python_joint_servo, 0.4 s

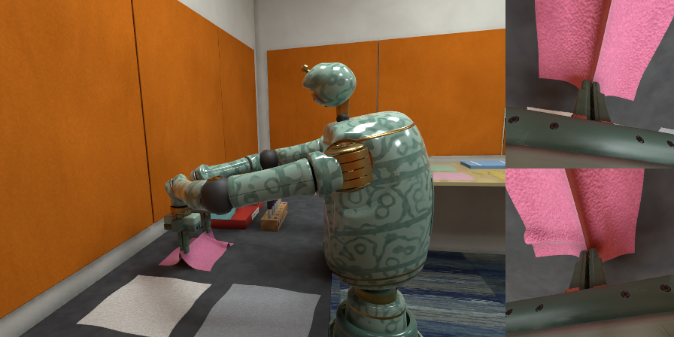R joints 89 13 -86 61 111 -103 -10, 607 -91 53, 0 -1 -100, 100 0 0, 3. L joints 90 15 -88 63 112 -101 -11, 606 98 53, 0 -1 -100, -100 1 0, 3. Torso joints 256. Base. Camera 98 1038 493, 26 -95 -17, -96 -26 -5
right.servo_j([1.556, 0.224, -1.506, 1.060, 1.944, -1.806, -0.173])
right.gripper.move(0.003)
left.servo_j([1.567, 0.263, -1.529, 1.104, 1.951, -1.766, -0.192])
left.gripper.move(0.003)
torso.move(0.256)
base.move(0.000, 0.000, 0.000)

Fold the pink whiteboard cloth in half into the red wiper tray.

right.servo_j([1.652, 0.241, -1.490, 1.105, 2.066, -1.925, -0.093])
right.gripper.move(0.005)
left.servo_j([1.664, 0.279, -1.512, 1.148, 2.072, -1.881, -0.116])
left.gripper.move(0.005)
